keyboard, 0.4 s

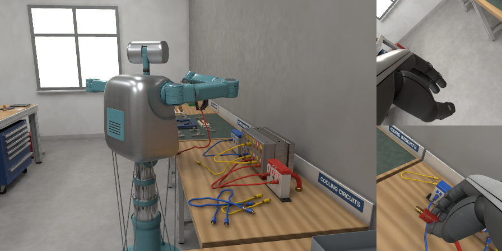R 68 309 1803, -16 95 26, 93 6 36, 10, tips 15 34 124, 21 60 125, 5 58 125. L -377 385 2096, 0 100 0, 36 0 -93, 28, tips 15 -25 124, 21 -68 125, 4 -69 125. Base. Camera 622, 0 23 97, 100 1 0

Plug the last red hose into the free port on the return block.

R> d5 r106 s21 i5 e4 j4 x10
